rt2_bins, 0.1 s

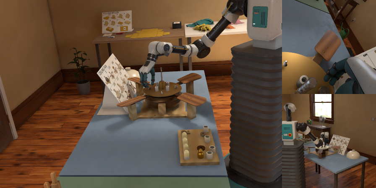R 531 -412 907, -1 6 -100, 99 11 0, 33, tips 16 23 124, 24 70 125, 6 71 125, -10 41 63, -22 40 57. Base. Camera 1526 899 1524, -53 -76 -38, -79 61 -9

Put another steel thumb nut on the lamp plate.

0 128 128 142 128 128 128 169 128 128 128 128 128 128 128 128 128 128 128 128 128 128 128 128 128 128
